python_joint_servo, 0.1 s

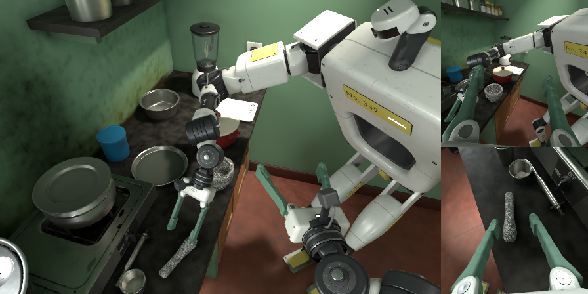R joints 96 34 -73 100 -53 -39 -77, 697 -112 82, 57 31 -76, 48 -88 0, 64. L joints 89 37 -36 105 -62 46 -124, 478 54 401, -37 -93 -7, -92 37 -9, 124. Torso joints 392. Camera 808 337 845, -35 -65 -68, -88 48 0
right.servo_j([1.670, 0.587, -1.282, 1.748, -0.918, -0.672, -1.336])
right.gripper.move(0.064)
left.servo_j([1.548, 0.649, -0.636, 1.838, -1.075, 0.796, -2.172])
left.gripper.move(0.124)
torso.move(0.392)

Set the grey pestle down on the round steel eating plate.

right.servo_j([1.670, 0.516, -1.290, 1.694, -0.908, -0.736, -1.302])
left.servo_j([1.548, 0.648, -0.636, 1.839, -1.074, 0.794, -2.171])
